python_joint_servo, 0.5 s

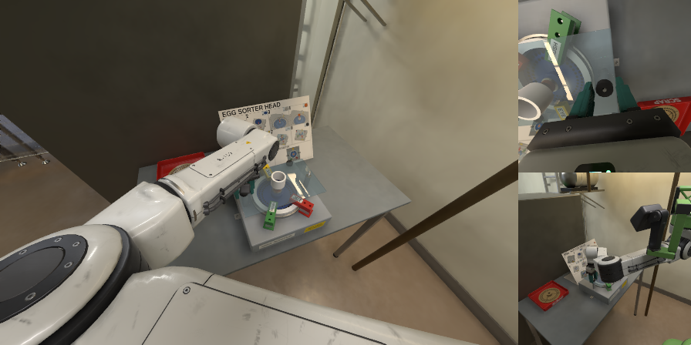R joints -51 85 107 113 101 77 125, 819 24 974, 0 0 -100, 16 99 0, 40. Torso joints 524. Base. Camera 509 154 1443, 57 -35 -75, -52 -85 0
arm.servo_j([-0.896, 1.483, 1.864, 1.975, 1.769, 1.339, 2.190])
arm.gripper.move(0.040)
torso.move(0.524)
base.move(0.000, 0.000, 0.000)

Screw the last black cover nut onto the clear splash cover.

arm.servo_j([-0.905, 1.490, 1.813, 1.993, 1.744, 1.384, 1.752])
